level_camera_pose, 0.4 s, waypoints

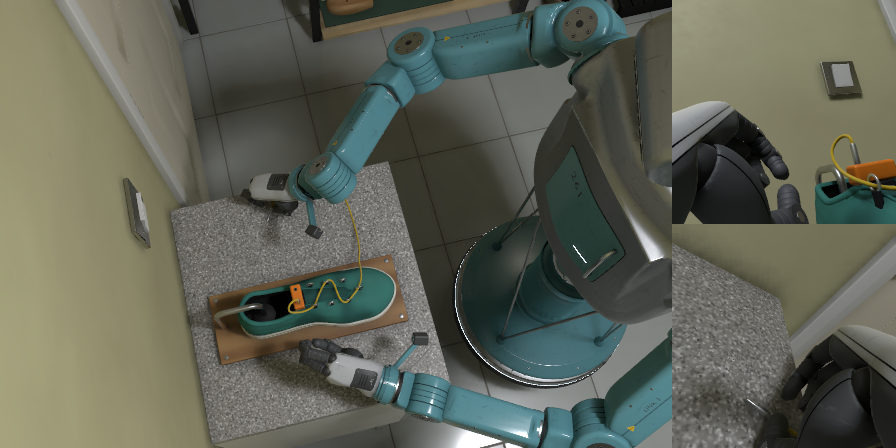R -150 1393 500, -10 99 -2, -95 -9 31, 7, tips 17 31 107, 18 63 107, 6 43 74. L -69 1287 222, -75 39 53, 57 79 22, 1, tips 17 -36 106, 18 -59 108, 6 -44 74. Base. Camera 1400, -1 95 32, 100 2 0
R463848375490599498405491531007t500500500i500500500m500500500 L483822305425539553557579522001t500500500i500500500m500500500 B500500500

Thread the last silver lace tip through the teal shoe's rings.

R463852375490599498405491531007m499500499 Lt500499500
